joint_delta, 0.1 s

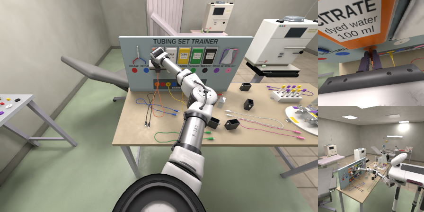R joints 31 93 -84 63 -113 62 37, 1031 8 210, 66 1 -75, 1 -100 0, 11. Torso joints 681. Base. Head 0 45. Camera 249 0 625, 71 0 -71, 0 -100 0

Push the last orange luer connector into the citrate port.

R486496500472496484488489 B500500500 E501500
